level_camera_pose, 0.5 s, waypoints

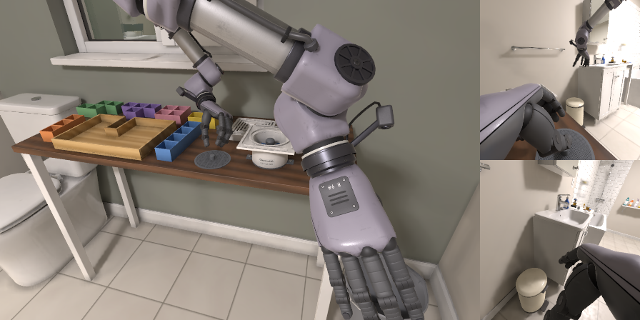R 169 293 223, 43 90 -5, -11 0 -99, 96, tips 15 -12 123, 26 105 124, 5 106 125, -16 106 122, -40 102 103. L -91 365 725, -11 77 -63, -83 27 48, 31, tips 15 -24 124, 23 -70 125, 5 -70 125, -11 -40 66, -27 -37 59. Base. Camera 427, -2 51 86, 100 3 0
R542573306543590495489500401096t500500500i500500500m500500500r500500500l500500500 L477591431489577437417527548031t500500500i500500500m500500500r500500500l500500500 B500500500

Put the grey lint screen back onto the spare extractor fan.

L475598431502573432408528529031r500499499l500499500
